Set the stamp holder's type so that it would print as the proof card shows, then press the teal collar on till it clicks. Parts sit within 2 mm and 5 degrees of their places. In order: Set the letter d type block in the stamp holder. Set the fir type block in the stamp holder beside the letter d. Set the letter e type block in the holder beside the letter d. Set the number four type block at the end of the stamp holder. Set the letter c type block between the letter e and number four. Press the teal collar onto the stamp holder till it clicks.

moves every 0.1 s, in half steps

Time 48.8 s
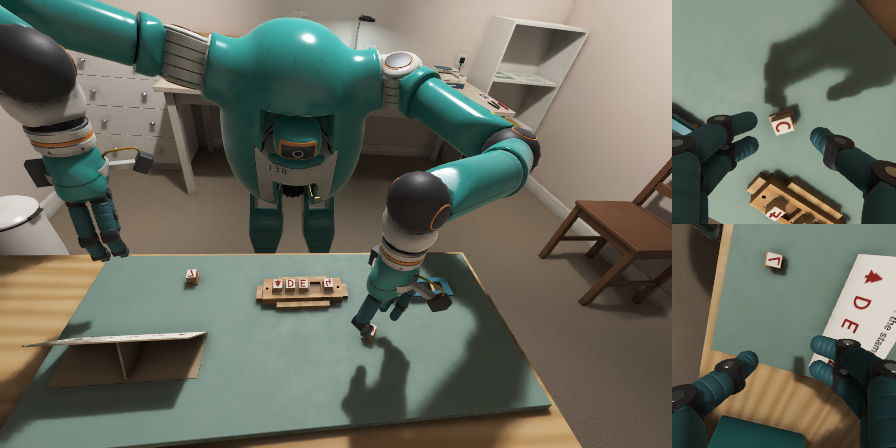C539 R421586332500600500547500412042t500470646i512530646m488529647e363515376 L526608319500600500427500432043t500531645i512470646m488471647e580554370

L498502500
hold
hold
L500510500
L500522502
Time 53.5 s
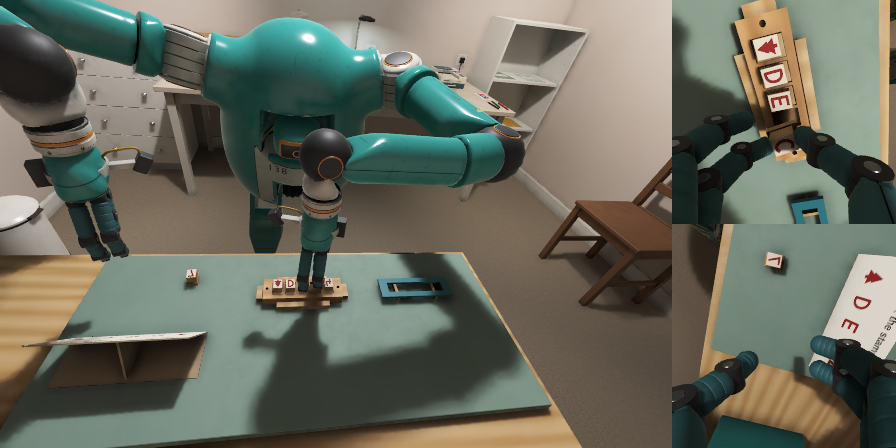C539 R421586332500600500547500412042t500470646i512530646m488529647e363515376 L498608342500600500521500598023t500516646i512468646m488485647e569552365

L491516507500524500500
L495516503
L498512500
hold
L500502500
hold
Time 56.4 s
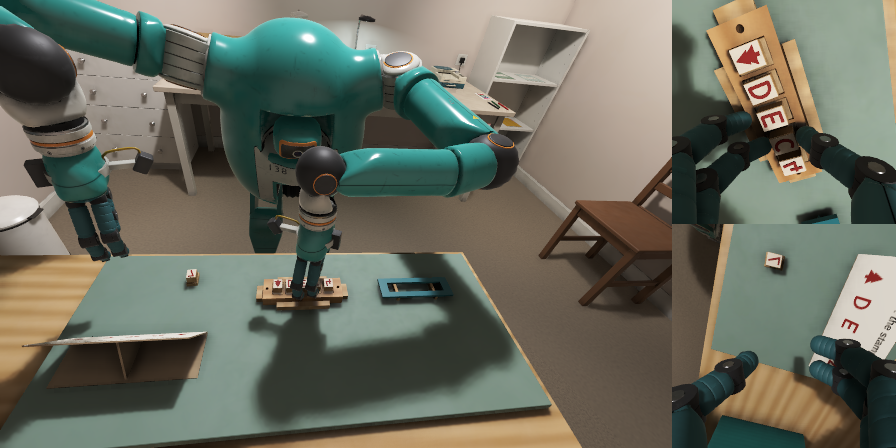C539 R421586332500600500547500412042t500470646i512530646m488529647e363515376 L497614342500600500528500596029t500519646i512465646m488482647e569555365

L510474499t500519500i500485500m500481500
L522470501500496500500i500488500
L540470503500492500500i500495500
L558472506500488500500i500502500
L578480509500482500500i500505500
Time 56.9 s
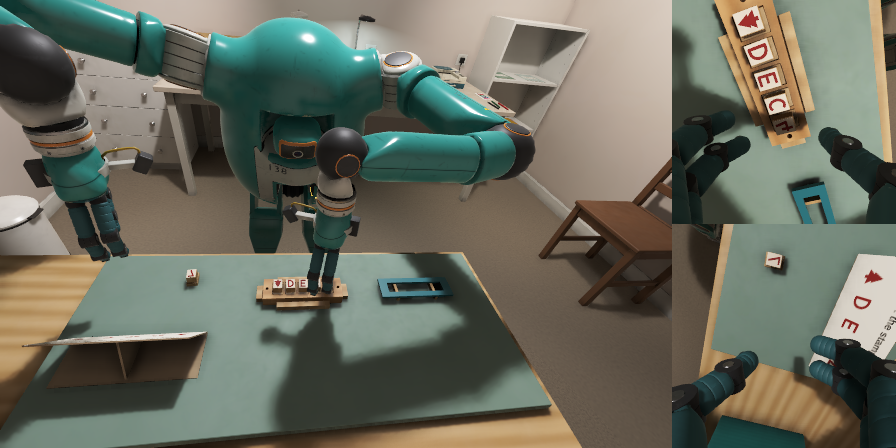C539 R421586332500600500547500412042t500470646i512530646m488529647e362515376 L506606343500600500523500597062t500538646i512453647m488464647e576551368

L592488509500478500500i500506500
L602494510502478500500i500507500
L606498511502476500500i500506500
L604502510500476500500
L598502509500478500500
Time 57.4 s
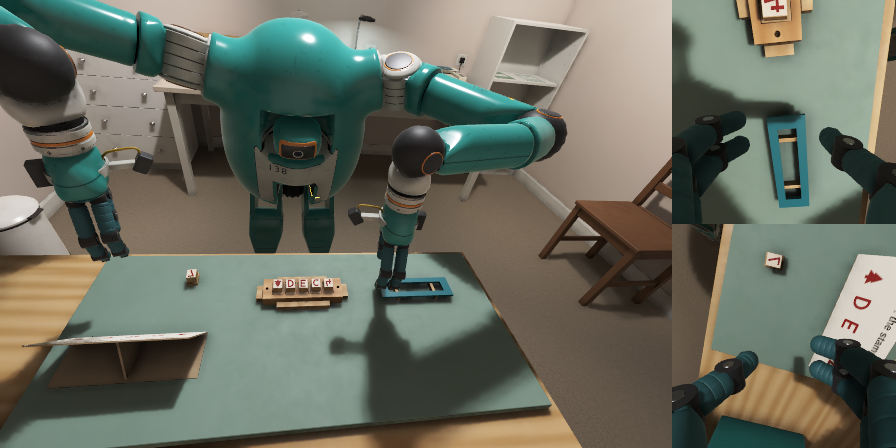C539 R421586332500600500547500412042t500470646i512530646m488529647e362515376 L533604345500600500501500600059t500538646i512462647m488463647e598548384

L584508508500482500500
L570514506500484500500i500501500
L550518505500488498500
L532516502500494498500
L516514500
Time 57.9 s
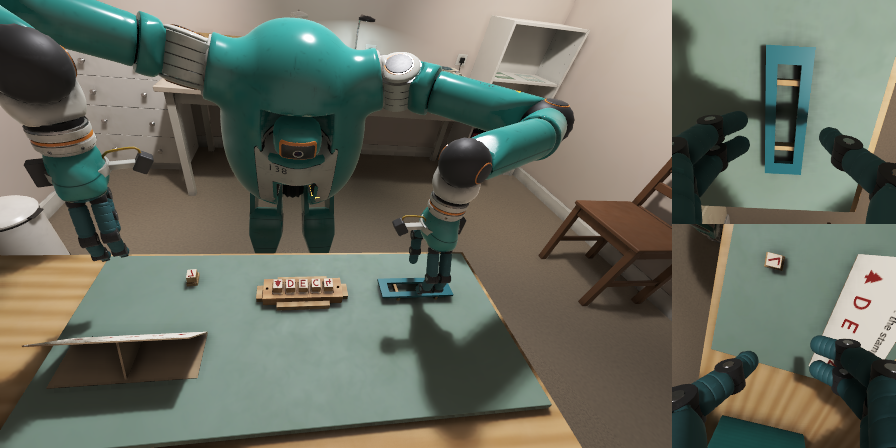C539 R421586332500600500547500412042t500470646i512530646m488529647e362515376 L550608347500600500488500599058t500538646i512463647m488463647e607547395

L506512501500498500500
L500508500
hold
hold
L500500500
L500502500
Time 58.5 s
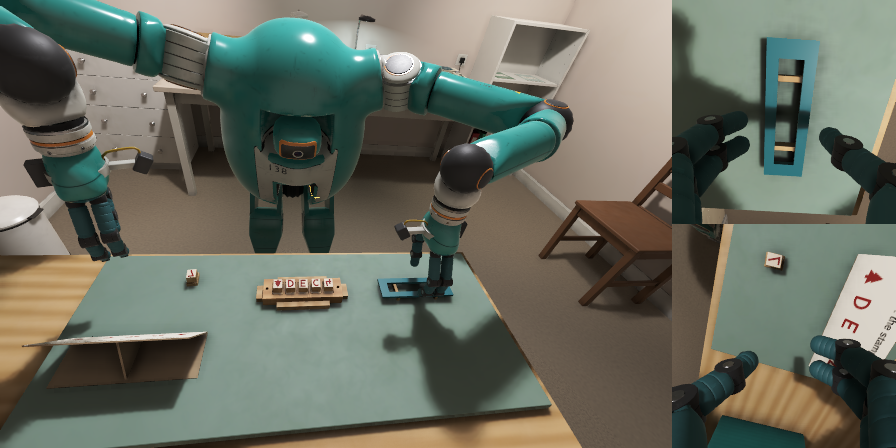C539 R421586332500600500547500412042t500470646i512530646m488529647e363515376 L550610347500600500487500599058t500538646i512463647m488463647e607547396

L500510502
L498520502500502500500
L497532504
L499540504e498512500
L500532502
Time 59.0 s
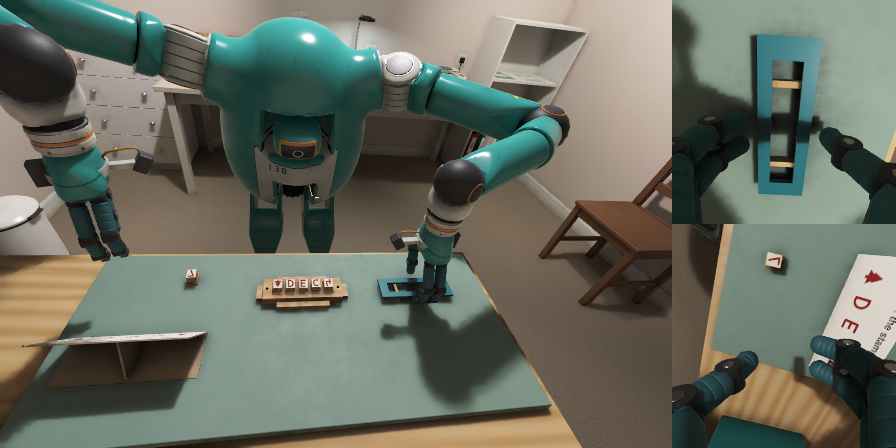C539 R421585332500600500547500412042t500470646i512530646m488529647e363515376 L550617348500600500488500599058t500538646i512463647m488463647e607550396

L500518500
L500510500
hold
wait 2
Lt500491500i500508500m500505500
Lt500490500i500511500
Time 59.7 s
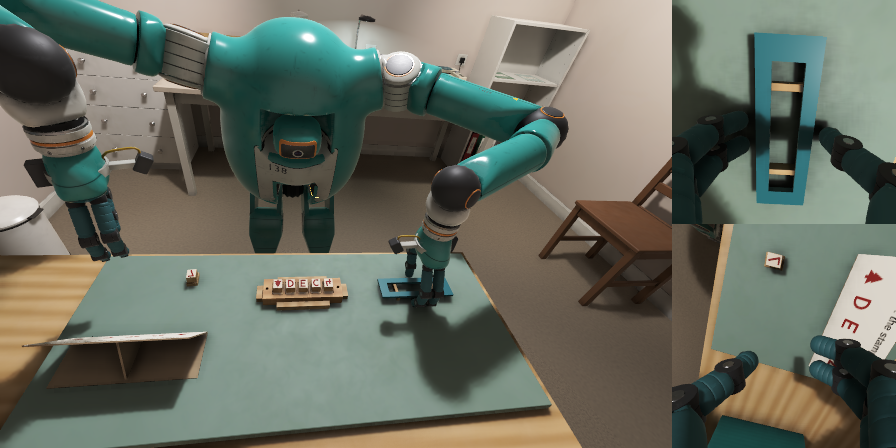C539 R421586332500600500547500412042t500470646i512530646m488529647e363515376 L550619348500600500488500599055t500536646i512464647m488464647e607551396

Lt500495500i500505500m500505500
Lt500496500i500505500m500505500
Lt500499500i500500499m500505500
Lt500493498i500505499m500504499
Lt500480494i500514497m500513497
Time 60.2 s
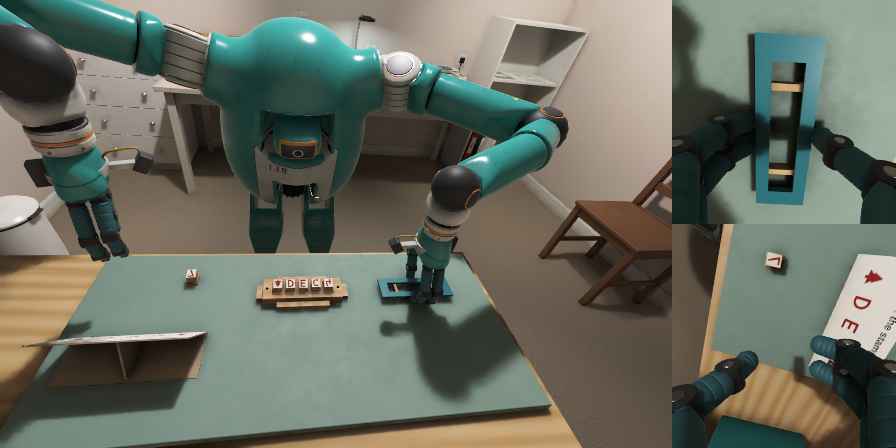C539 R421586332500600500547500412042t500470646i512530646m488529647e363515376 L550619348500600500488500599043t500530646i512470646m488470647e607551396

Lt500471489i500523494m500520494
L500496500t500474490i500521494
L498488500t500476491
L490480499t500479493i500519495m500517495
L478474497t500480494i500518496m500516496
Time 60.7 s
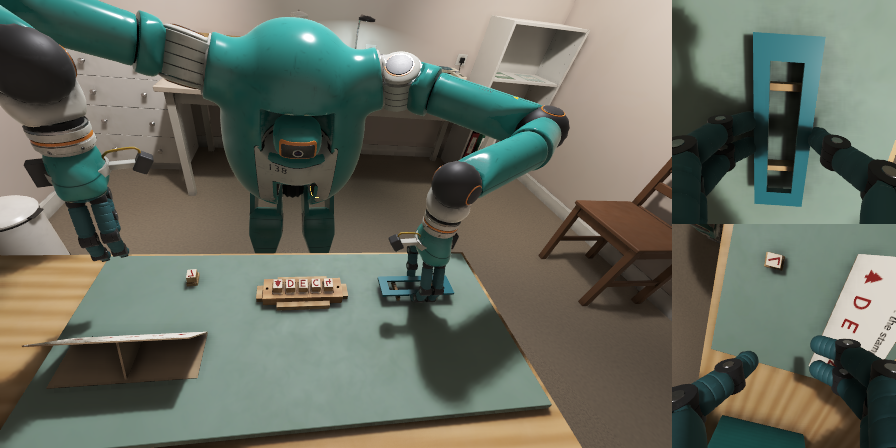C539 R421585332500600500547500412042t500470646i512530646m488529647e363515376 L549617348500600500488500599040t500528645i512471646m488470646e607550395

L462470497t500481494i500517496m500515496
L442466494t500482494
L424468492t500482495i500516496m500514497
L411476490t500483495
L401484488502502500500i500515496m500513497
